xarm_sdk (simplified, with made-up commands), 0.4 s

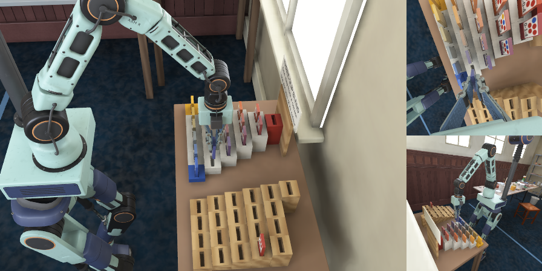R 473 64 134, 0 0 -100, 100 0 0, 8. Base. Camera 383 -730 1153, 4 63 -78, 100 -7 0
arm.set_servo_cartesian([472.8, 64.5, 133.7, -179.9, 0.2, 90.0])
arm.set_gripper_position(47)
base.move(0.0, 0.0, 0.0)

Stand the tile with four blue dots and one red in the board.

arm.set_servo_cartesian([470.7, 68.3, 117.5, -180.0, -0.3, 89.9])
arm.set_gripper_position(0)
base.move(0.1, 0.1, 0.0)
